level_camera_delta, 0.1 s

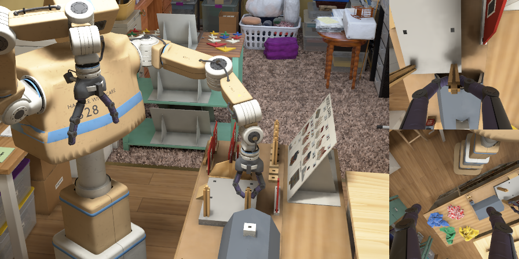R -265 647 1255, 0 100 0, 63 0 77, 126, tips 0 -74 146, 0 74 147. L 165 1047 1536, 0 100 0, 99 0 -16, 13, tips 0 15 145, 0 -14 145. Base. Camera 1181, -1 46 89, 100 1 0

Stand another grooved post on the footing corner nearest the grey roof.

R500500500500500500500 L499507500500500500487t500479490i500530484 B500500500
